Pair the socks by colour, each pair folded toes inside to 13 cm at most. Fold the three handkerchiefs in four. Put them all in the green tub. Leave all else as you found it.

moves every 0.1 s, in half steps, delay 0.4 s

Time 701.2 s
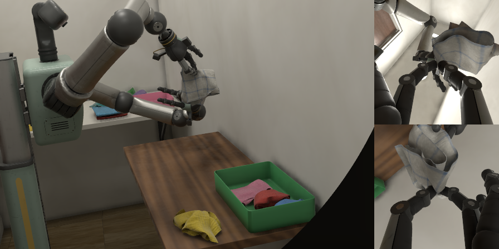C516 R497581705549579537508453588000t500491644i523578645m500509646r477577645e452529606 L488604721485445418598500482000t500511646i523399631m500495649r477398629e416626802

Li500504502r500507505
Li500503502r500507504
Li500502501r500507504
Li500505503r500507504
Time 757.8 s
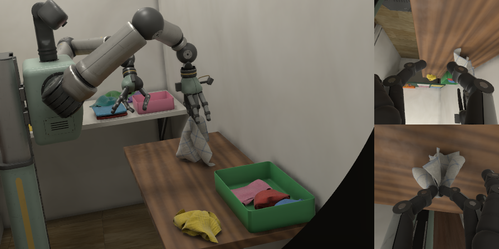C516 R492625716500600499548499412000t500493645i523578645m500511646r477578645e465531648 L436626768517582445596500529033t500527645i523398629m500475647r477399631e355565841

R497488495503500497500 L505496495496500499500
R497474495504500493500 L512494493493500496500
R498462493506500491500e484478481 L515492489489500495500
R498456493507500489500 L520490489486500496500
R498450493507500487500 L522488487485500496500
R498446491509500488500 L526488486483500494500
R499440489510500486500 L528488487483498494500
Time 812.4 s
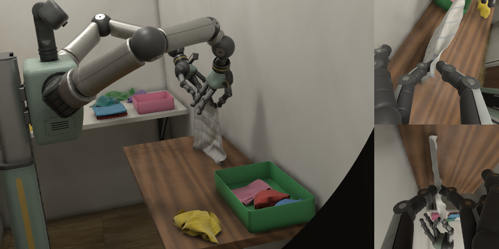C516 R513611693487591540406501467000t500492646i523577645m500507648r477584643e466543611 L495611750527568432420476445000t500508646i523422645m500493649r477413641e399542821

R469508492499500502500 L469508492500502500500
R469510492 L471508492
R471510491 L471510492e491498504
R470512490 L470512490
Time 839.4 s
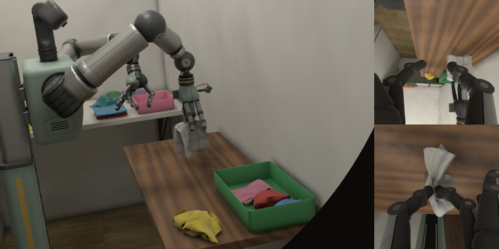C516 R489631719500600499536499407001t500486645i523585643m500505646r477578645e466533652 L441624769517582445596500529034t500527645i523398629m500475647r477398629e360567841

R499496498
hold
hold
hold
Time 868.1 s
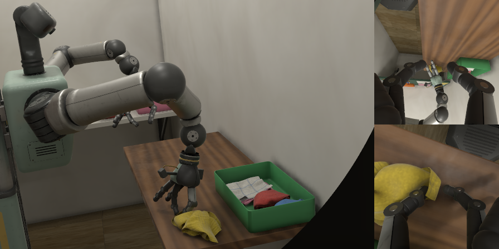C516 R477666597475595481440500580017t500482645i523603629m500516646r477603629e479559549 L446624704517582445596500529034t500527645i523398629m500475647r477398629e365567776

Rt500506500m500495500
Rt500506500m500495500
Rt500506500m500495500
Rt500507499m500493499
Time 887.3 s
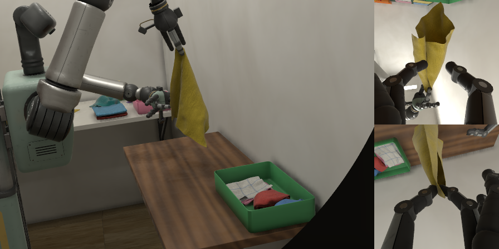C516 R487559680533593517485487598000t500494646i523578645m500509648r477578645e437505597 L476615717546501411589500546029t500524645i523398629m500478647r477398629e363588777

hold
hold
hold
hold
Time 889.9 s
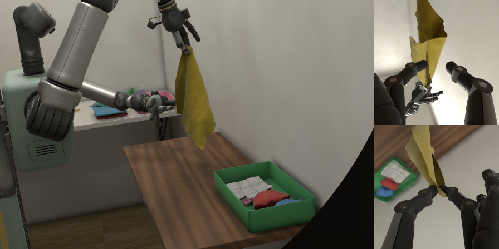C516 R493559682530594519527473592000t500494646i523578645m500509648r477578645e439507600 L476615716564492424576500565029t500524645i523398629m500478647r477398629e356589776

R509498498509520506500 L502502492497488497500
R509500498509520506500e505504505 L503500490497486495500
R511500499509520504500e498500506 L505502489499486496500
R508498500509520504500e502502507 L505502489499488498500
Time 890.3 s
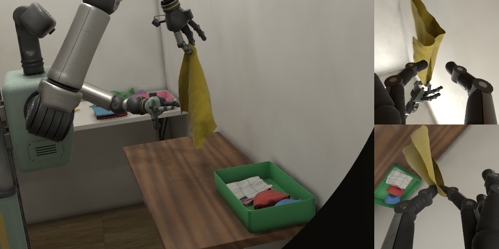C516 R496559682529593520545468584000t500494646i523578645m500509648r477578645e441508601 L477616716572489431569500572029t500524645i523398629m500478647r477398629e355589776

R509498498509520504500 L505500489499488498500
R509498498509520506500 L505502487499488498500
R509498498507520506500 L505502487497488495500
R508498500507518504500 L505502487497488495500
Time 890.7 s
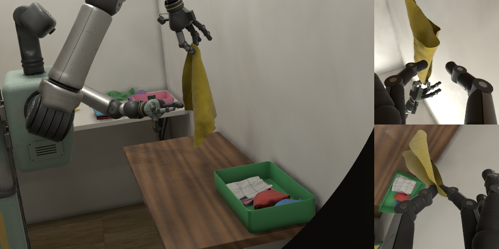C516 R498559683529593522556465575000t500494646i523578645m500509648r477578645e441509601 L478616714577486438563500578029t500524645i523398629m500478647r477398629e355591776

R508500500507518504500 L505502487499488498500e520504501
R507500498507518504500 L506500485499490498500e523506500
R505498497507516504500 L508500486499490498500
R505498497507514504500 L505502489498490499500
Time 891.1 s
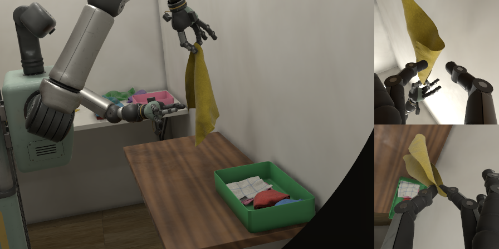C516 R500559683528593523569464562000t500494646i523578645m500509648r477578645e443510602 L479617712582483446555500584029t500524645i523398629m500478647r477398629e357593776

R505498497505512503500 L505500489499492498500
R504498499505512503500 L505500489499494498500
R504498499503510503500 L504500491499494498500
R502500499503508503500 L504500491501494498500
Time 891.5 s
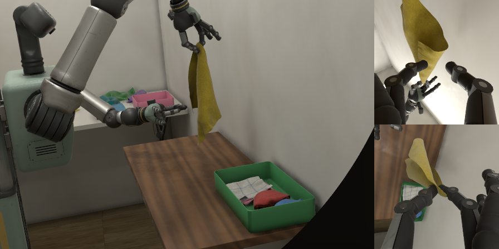C516 R502559684528593524577463553000t500494646i523578645m500509648r477578645e445511602 L481618710586482452549500587029t500524645i523398629m500478647r477398629e361594776

R501498498503508503500 L503500490501494498500
R501498496 L502500492
R499498496502504501500 L502500494500498500500
hold
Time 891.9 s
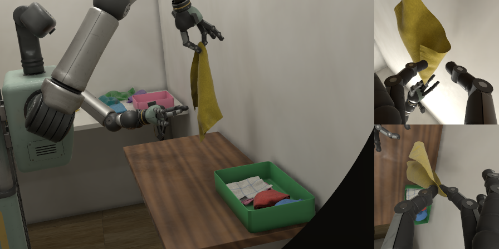C516 R503559684528593525582464544000t500494646i523578645m500509648r477578645e446512603 L483618709588480457544500590029t500524645i523398629m500478647r477398629e364597776

hold
R499500496
hold
hold
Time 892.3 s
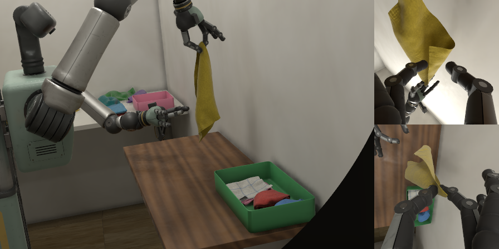C516 R504559684528593525584464541000t500494646i523578645m500508648r477578645e447512603 L483619708589479459542500591029t500524645i523398629m500478647r477398629e365597776

hold
hold
hold
hold
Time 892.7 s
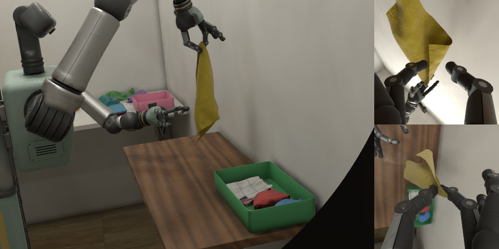C516 R504559684528593525584464541000t500494646i523578645m500508648r477578645e447512603 L483619708589479459542500591029t500524645i523398629m500478647r477398629e365597776

hold
hold
hold
hold
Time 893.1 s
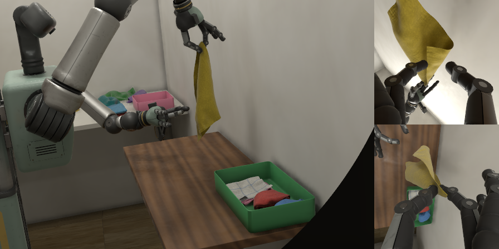C516 R504559684528593525584464541000t500494646i523578645m500508648r477578645e447512603 L483619708589479459542500591029t500524645i523398629m500478647r477398629e365597776

R499498498501500502500
R499498498503502505500e495498503
R499500496504502507500e496498501
R499498496504502507500
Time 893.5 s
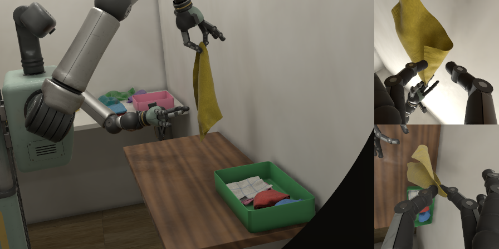C516 R504559684528593525584464541000t500494646i523578645m500508648r477578645e447512603 L483619708589479459542500591029t500524645i523398629m500478647r477398629e365597776

R499498496508504510500
R499500496509504515500
R502500494508504517500
R501500496508506519500
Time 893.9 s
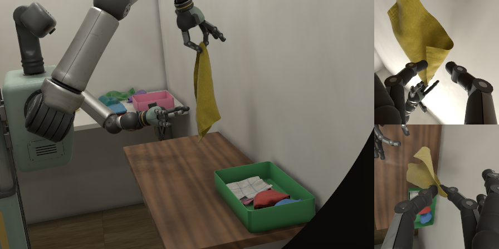C516 R504559684524593527586467539000t500494646i523578645m500508648r477578645e446512602 L483619708589479459542500591029t500524645i523398629m500478647r477398629e365598776

R499500496510506519500
R499502496511506520500
R500502494511506520500
R500502494510506519500
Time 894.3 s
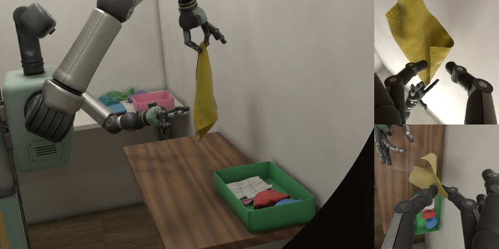C516 R504559684515594531590474535000t500494646i523578645m500508648r477578645e449514602 L483619708589479459542500591029t500524645i523398629m500478647r477398629e365598776

R499500496510506519500
R499500498510506517500
R499502496508504517500
R500502494509504515500
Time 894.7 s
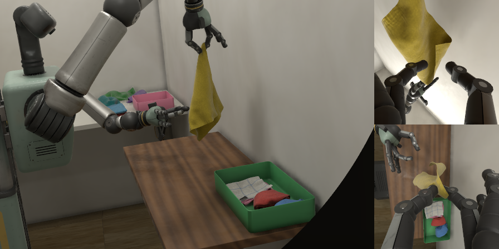C516 R504559684503592538595485529000t500494646i523578645m500508648r477578645e454517600 L483619708589479459542500591029t500524645i523398629m500478647r477398629e365598776

R499500496507504512500
R499500496505504512500
R497500497504502509500
R497500497505502505500
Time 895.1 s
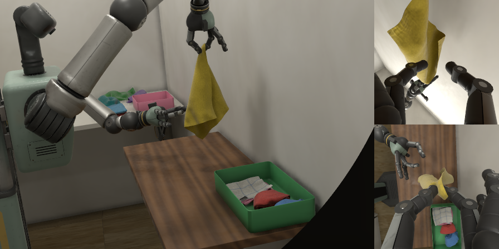C516 R504560684493590544597496525000t500494646i523578645m500508648r477578645e458520599 L483619708589479459542500591029t500524645i523398629m500478647r477398629e365598776

Re506502491
hold
R497498495500500500500
hold
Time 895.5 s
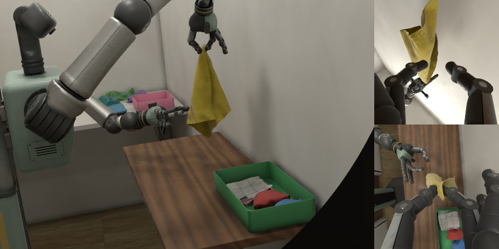C516 R504560684487587548597502522000t500494646i523578645m500508648r477578645e460522598 L483619708589479459542500591029t500524645i523398629m500478647r477398629e365598776

R499500498
L499498498
hold
hold
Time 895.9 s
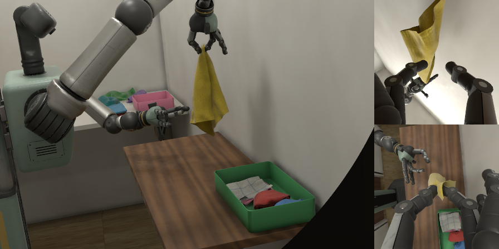C516 R504560684487587548598503522000t500494646i523578645m500508648r477578645e460522597 L483619708589479459542500591029t500524645i523398629m500478647r477398629e365598776

hold
hold
hold
hold
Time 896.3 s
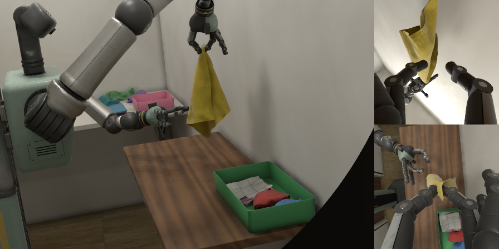C516 R504560684487587548598503522000t500494646i523578645m500508648r477578645e460522597 L483619708589479459542500591029t500524645i523398629m500478647r477398629e365598776

hold
hold
hold
hold
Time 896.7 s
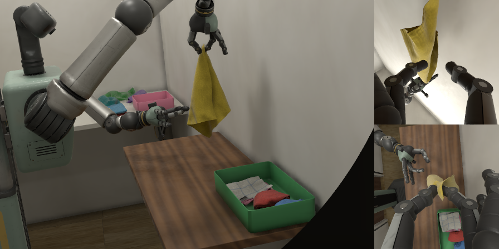C516 R504560684487587548598503522000t500494646i523578645m500508648r477578645e460522597 L483619708589479459542500591029t500524645i523398629m500478647r477398629e365598776

hold
hold
hold
hold
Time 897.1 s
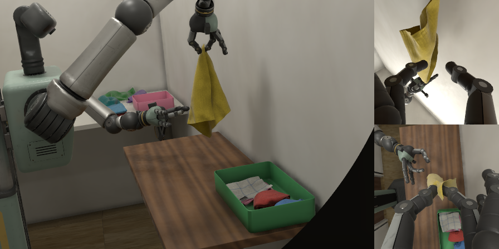C516 R504560684487587548598503522000t500494646i523578645m500508648r477578645e460522597 L483619708589479459542500591029t500524645i523398629m500478647r477398629e365598776

hold
hold
hold
hold
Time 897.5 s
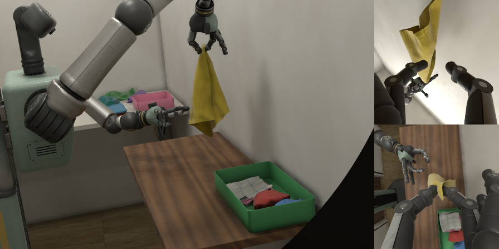C516 R504560684487587548598503522000t500494646i523578645m500508648r477578645e460522597 L483619708589479459542500591029t500524645i523398629m500478647r477398629e365598776

hold
hold
hold
hold
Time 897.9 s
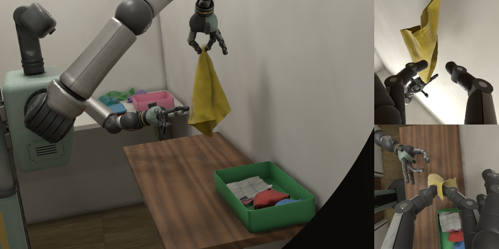C516 R504560684487587548598503522000t500494646i523578645m500508648r477578645e460522597 L483619708589479459542500591029t500524645i523398629m500478647r477398629e365598776

hold
hold
hold
hold
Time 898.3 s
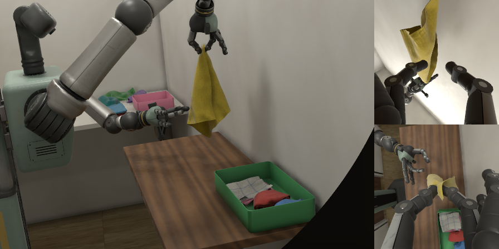C516 R504560684487587548598503522000t500494646i523578645m500508648r477578645e460522597 L483619708589479459542500591029t500524645i523398629m500478647r477398629e365598776

hold
hold
hold
hold
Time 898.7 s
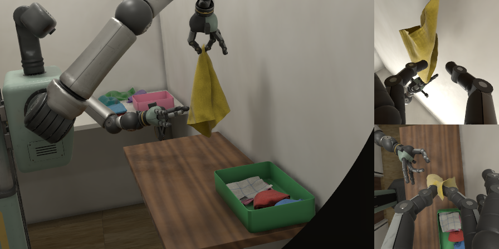C516 R504560684487587548598503522000t500494646i523578645m500508648r477578645e460522597 L483619708589479459542500591029t500524645i523398629m500478647r477398629e365598776

hold
hold
hold
hold
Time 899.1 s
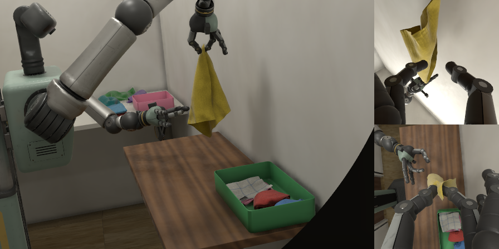C516 R504560684487587548598503522000t500494646i523578645m500508648r477578645e460522597 L483619708589479459542500591029t500524645i523398629m500478647r477398629e365598776

hold
Lt500501501m500499501r500500501
Lt500511504i500506505m500489503r500506505
Lt500530505i500515511m500471504r500515511
Lt500542501i500520514m500465502r500517512
Lt500540497i500518511m500469499r500518511
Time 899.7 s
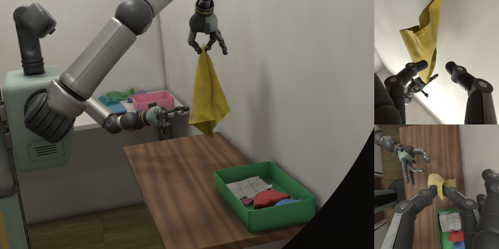C516 R504560684487587548598503522000t500494646i523578645m500508648r477578645e460522597 L483619708589479459542500591029t500524645i523398629m500478647r477398629e365598776

Lt500527495i500515507m500478496r500516508
Li500510504m500485496
Lm500489497
Lt500504498
